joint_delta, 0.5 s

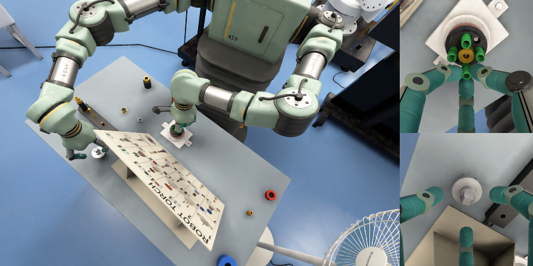R joints 87 35 -95 56 -119 99 4, 630 -334 90, 0 0 -100, -97 23 0, 59, tips 0 -38 147, 33 19 146, -33 19 146. L joints 94 -1 -105 96 -114 89 -49, 407 -94 91, 0 0 -100, -50 -87 0, 6, tips 0 13 147, 9 -8 146, -7 -4 144. Torso joints 320. Base. Camera 719 31 744, -43 -7 -90, -39 91 12

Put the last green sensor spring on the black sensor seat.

R500500500500500500500499t500500500i500500500m500499500 L489499492498491491505494t500495498i497506498m500500500 B500500500
